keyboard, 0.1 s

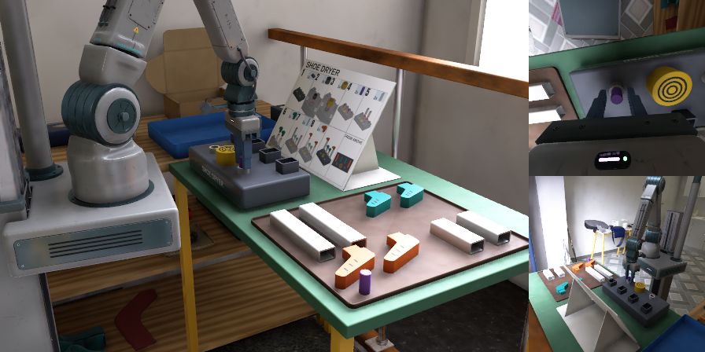R -60 466 1296, 0 100 1, -41 0 91, 38. Base. Camera 560, -1 36 93, 100 2 0

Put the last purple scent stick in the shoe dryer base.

> r4
